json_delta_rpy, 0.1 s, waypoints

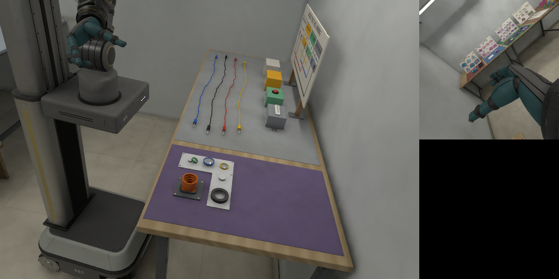R 284 -349 460, 86 -46 -20, -50 -83 -24, 78, tips 13 -10 103, 16 89 104, 3 71 103. Base. Camera 603 -883 701, -11 80 -58, 97 23 13

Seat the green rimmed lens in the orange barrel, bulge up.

{"arm": {"position": {"x": 0.4, "y": 0.0, "z": 0.0}, "rotation": {"roll": 0.0, "pitch": 0.1, "yaw": 0.0}, "grip": 0.75, "thumb": {"thumb_x": -0.1, "thumb_y": 0.0, "thumb_z": 0.0}, "index": {"index_x": -2.1, "index_y": 0.0, "index_z": 0.1}, "middle": {"middle_x": 2.0, "middle_y": -36.0, "middle_z": -37.0}}}
